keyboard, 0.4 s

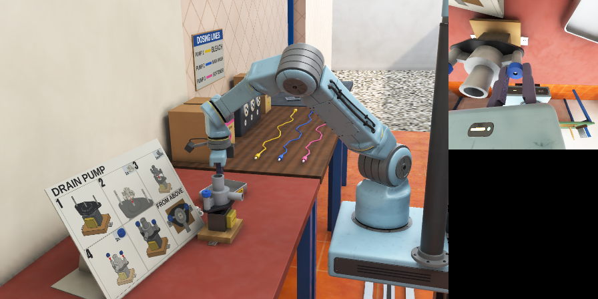R -35 492 1289, 0 100 0, 7 0 100, 23. Base. Camera 643, -2 30 95, 100 5 0

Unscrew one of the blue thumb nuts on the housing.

> a9 r2 s4 q51 x23
